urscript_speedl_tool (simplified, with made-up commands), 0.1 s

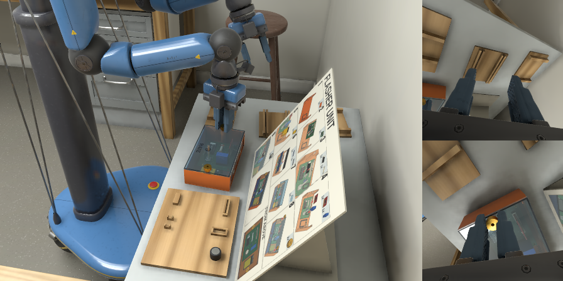R 33 629 863, 0 100 0, 84 0 -54, 16. L 134 541 1048, 35 90 -25, 94 -32 16, 46. Base. Camera 695, 0 62 79, 100 0 0

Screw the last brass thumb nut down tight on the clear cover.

right: speedl(in_tool([0.000, 0.000, 0.000, 0.00, 0.00, 0.00]), a=5)
right: rq_move(181)
left: speedl(in_tool([0.000, 0.000, 0.000, 0.00, 0.00, 0.00]), a=5)
left: rq_move(129)
set_base([0.000, 0.000, 0.00])
